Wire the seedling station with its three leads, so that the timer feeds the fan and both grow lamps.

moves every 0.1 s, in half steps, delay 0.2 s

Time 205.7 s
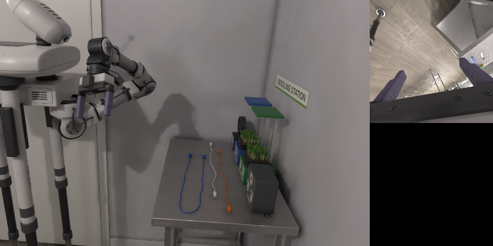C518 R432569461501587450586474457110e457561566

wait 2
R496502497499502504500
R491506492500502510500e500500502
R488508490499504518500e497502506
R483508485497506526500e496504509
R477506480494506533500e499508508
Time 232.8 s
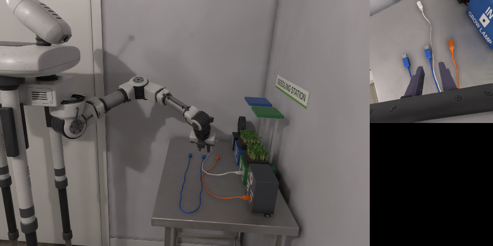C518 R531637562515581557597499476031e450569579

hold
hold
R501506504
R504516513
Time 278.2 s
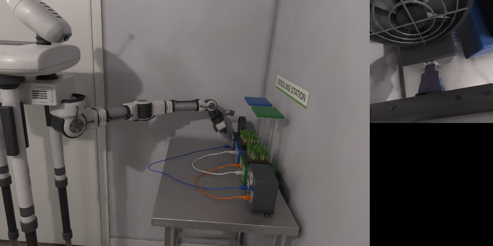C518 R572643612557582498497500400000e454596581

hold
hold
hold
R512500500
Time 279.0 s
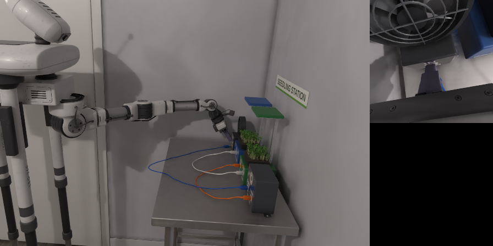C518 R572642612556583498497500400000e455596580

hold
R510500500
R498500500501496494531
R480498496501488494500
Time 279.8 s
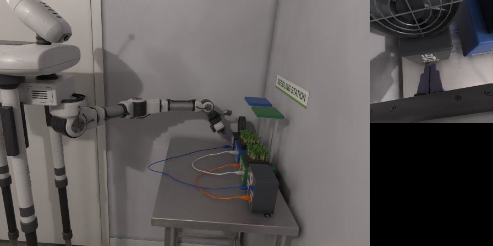C518 R568642611558582503504501400000e446596588

R470494486499470496500
R479498494498478498500
R489498496500486498500
R494500497
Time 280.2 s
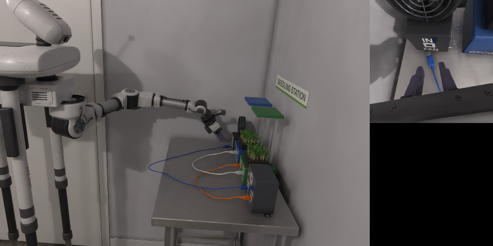C518 R560640609559579518530500405031e436587594

R498498500500498500500
hold
hold
R506506501
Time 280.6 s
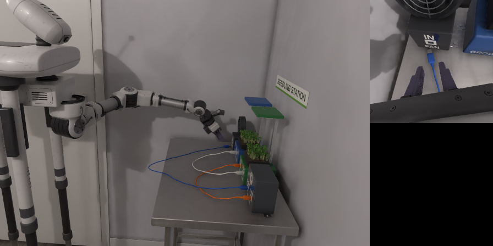C518 R559640609558579521534500406031e434585595

R512514502500498500500
R521528506
R527536509500498500500
R526538511
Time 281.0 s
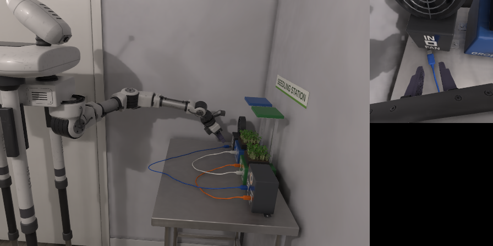C518 R560641609558579521534500406031e436586594

R525532509e528518483
R517524507
R513516505
hold
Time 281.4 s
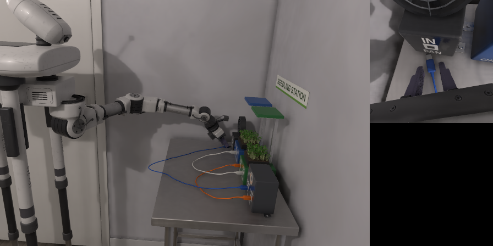C518 R566649611558579521535500406031e442592591

hold
R500500502
R500500502500500500469
hold
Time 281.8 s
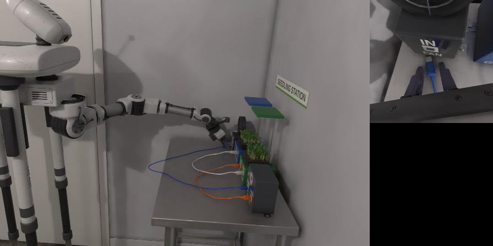C518 R567651611558579522535500406031e444593590

hold
hold
hold
hold
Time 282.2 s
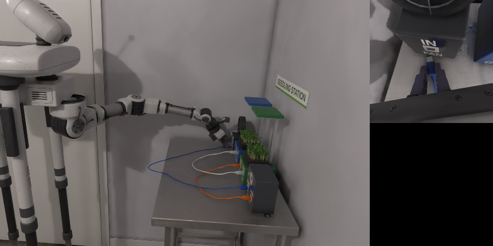C518 R567651611558579522535500406016e444593590

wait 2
R498498500500502500500
R494496499500506500500
R490490498500512500500
R486488497500520500500
R484482499500526500500
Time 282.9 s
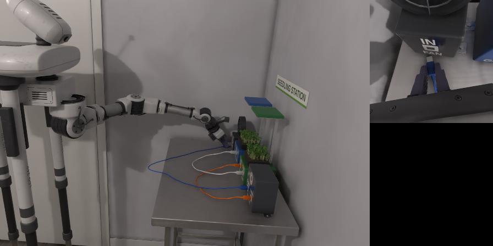C518 R566650611558579521533500406016e443593590

R482478499500530500500
R486474501500532500500
R491476502500530500500
R499480504500524500500
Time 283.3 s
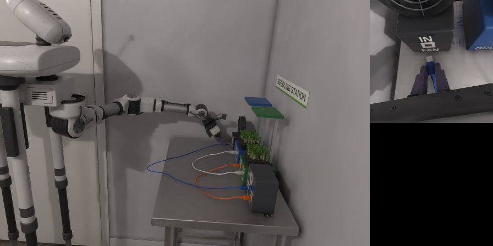C518 R563646611561579509514500401016e438594594

R508486501500516500500
R514492501500508500500
R516498499
R512500500
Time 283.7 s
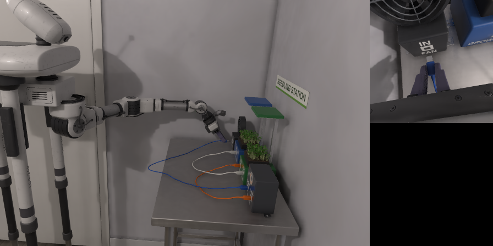C518 R563643611561579499499500400016e438596594

R504500501500500500500
R500500500
hold
hold
R504500501
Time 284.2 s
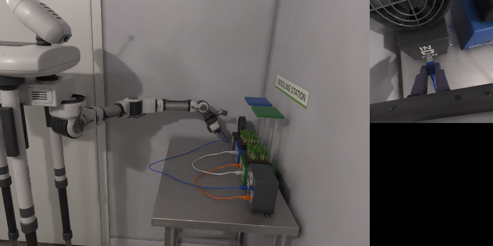C518 R565642611561579499498500400016e440596592

R508500501
R512500502
R512500502
R512500500
R512500500
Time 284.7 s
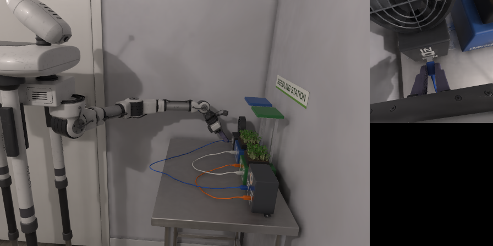C518 R566643612561579499498500400016e442597591

R512500500
R512500500
hold
hold
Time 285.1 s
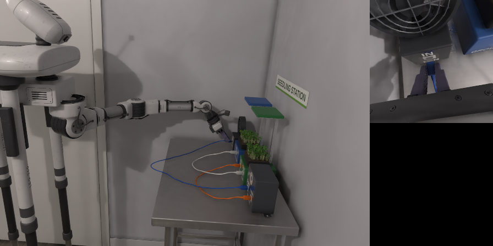C518 R568643612561579498498499400016e445597589

hold
R510500500
R516500499
R520500500
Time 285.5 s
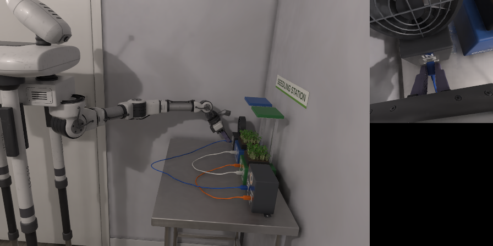C518 R569642612561579498498500400016e446597588

R522502500
R522502500
hold
hold
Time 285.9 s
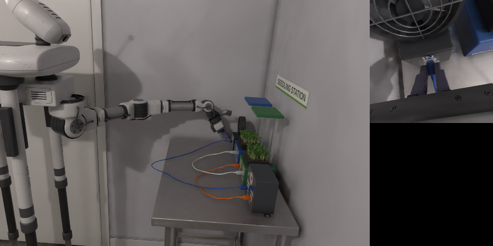C518 R570642612560580498498499400016e449597586

hold
R506500499
R500500500e485494514
R498500500e488494508
Re495496505
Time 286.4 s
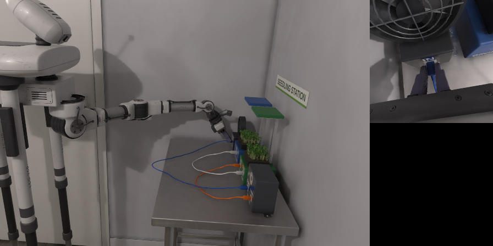C518 R570642612561580498498500400016e449597586

hold
hold
R500500500
R502500500500500500515
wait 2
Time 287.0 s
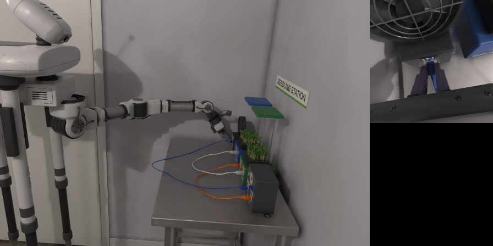C518 R570643612561579499498500400016e447596587

hold
hold
R500500500
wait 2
R494492501
R486482499
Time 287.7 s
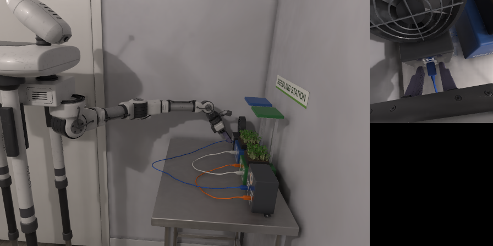C518 R571643612561579499498500400031e448596586

R473466501
R460452499500500500540
R443440491500500500540e435456543
R430436481500502500540
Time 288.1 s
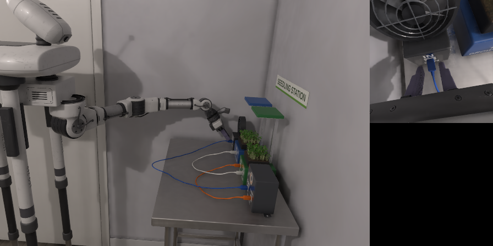C518 R567638612561579499498500400031e444595589

R422438469500502500540
R419444463498500502535
R427454464498500502500e424460525
R440462471e442464516
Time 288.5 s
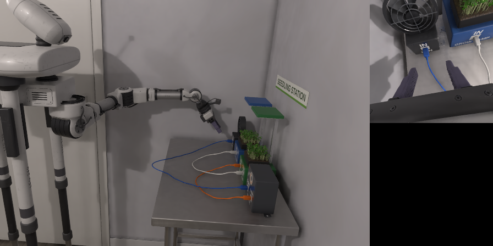C518 R552625607562579499498501400067e428586598

R459474478
R474484485
R489494494
hold
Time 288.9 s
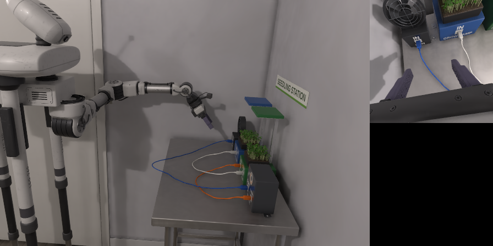C518 R541618602561579499498500400080e416579602

hold
R500500498
hold
hold
hold
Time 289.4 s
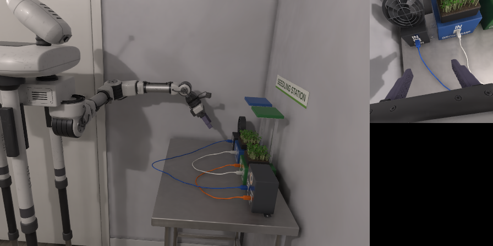C518 R540618601561579499498500400080e414578602

hold
hold
hold
hold
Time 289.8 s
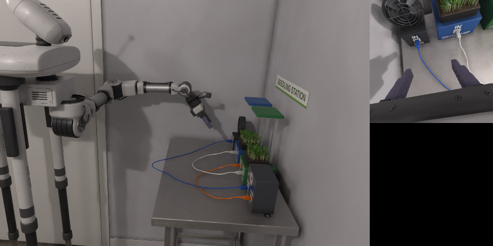C518 R540618601561579499498500400080e414578602

hold
hold
hold
hold
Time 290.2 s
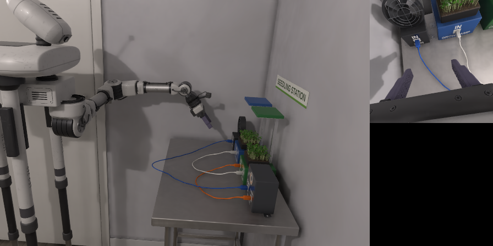C518 R540618601561579499498500400080e414578602

done
